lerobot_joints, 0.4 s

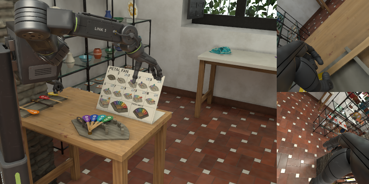R joints 45 131 -49 128 111 -39 6, 336 -450 1300, 0 0 -100, 100 0 0, 81, tips 13 -10 103, 18 89 104, 3 90 105, -11 90 102, -24 88 86. L joints -14 36 33 63 -126 40 156, 318 637 877, 0 0 -100, -89 -45 0, 10, tips 15 -24 90, 15 -55 92, 5 -37 62, -9 -34 55, -18 -33 50. Torso joints 929. Base. Camera -235 -1300 1639, 50 79 -36, 85 -53 2
{"right_j1.pos": 45.1, "right_j2.pos": 131.4, "right_j3.pos": -49.3, "right_j4.pos": 127.7, "right_j5.pos": 111.4, "right_j6.pos": -39.4, "right_j7.pos": 5.5, "right_grip.pos": 100, "right_thumb_x.pos": 12.5, "right_thumb_y.pos": -10.4, "right_thumb_z.pos": 103.3, "right_index_x.pos": 17.8, "right_index_y.pos": 89.0, "right_index_z.pos": 104.3, "right_middle_x.pos": 3.3, "right_middle_y.pos": 89.6, "right_middle_z.pos": 105.3, "right_ring_x.pos": -10.6, "right_ring_y.pos": 89.9, "right_ring_z.pos": 102.2, "right_little_x.pos": -23.7, "right_little_y.pos": 87.8, "right_little_z.pos": 85.8, "left_j1.pos": -14.1, "left_j2.pos": 36.1, "left_j3.pos": 32.7, "left_j4.pos": 63.2, "left_j5.pos": -125.8, "left_j6.pos": 39.7, "left_j7.pos": 155.8, "left_grip.pos": 12, "left_thumb_x.pos": 14.8, "left_thumb_y.pos": -23.5, "left_thumb_z.pos": 90.4, "left_index_x.pos": 14.5, "left_index_y.pos": -55.3, "left_index_z.pos": 91.5, "left_middle_x.pos": 5.2, "left_middle_y.pos": -36.6, "left_middle_z.pos": 62.2, "left_ring_x.pos": -8.7, "left_ring_y.pos": -33.9, "left_ring_z.pos": 55.2, "left_little_x.pos": -18.2, "left_little_y.pos": -32.9, "left_little_z.pos": 49.7, "t1.pos": 928.8, "forward.pos": 0.0, "left.pos": 0.0, "turn_left.pos": 0.0}

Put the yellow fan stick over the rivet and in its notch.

{"right_j1.pos": 45.1, "right_j2.pos": 131.4, "right_j3.pos": -49.3, "right_j4.pos": 127.7, "right_j5.pos": 111.4, "right_j6.pos": -39.4, "right_j7.pos": 5.5, "right_grip.pos": 100, "right_thumb_x.pos": 12.5, "right_thumb_y.pos": -10.3, "right_thumb_z.pos": 103.3, "right_index_x.pos": 17.8, "right_index_y.pos": 89.0, "right_index_z.pos": 104.3, "right_middle_x.pos": 3.3, "right_middle_y.pos": 89.6, "right_middle_z.pos": 105.3, "right_ring_x.pos": -10.6, "right_ring_y.pos": 89.9, "right_ring_z.pos": 102.2, "right_little_x.pos": -23.7, "right_little_y.pos": 87.8, "right_little_z.pos": 85.8, "left_j1.pos": -13.2, "left_j2.pos": 36.2, "left_j3.pos": 32.3, "left_j4.pos": 61.3, "left_j5.pos": -124.9, "left_j6.pos": 39.0, "left_j7.pos": 154.4, "left_grip.pos": 12, "left_thumb_x.pos": 14.9, "left_thumb_y.pos": -22.8, "left_thumb_z.pos": 90.4, "left_index_x.pos": 14.5, "left_index_y.pos": -55.2, "left_index_z.pos": 91.4, "left_middle_x.pos": 5.0, "left_middle_y.pos": -36.9, "left_middle_z.pos": 62.0, "left_ring_x.pos": -8.7, "left_ring_y.pos": -34.0, "left_ring_z.pos": 55.3, "left_little_x.pos": -17.4, "left_little_y.pos": -33.1, "left_little_z.pos": 48.9, "t1.pos": 928.8, "forward.pos": 0.0, "left.pos": 0.0, "turn_left.pos": 0.0}
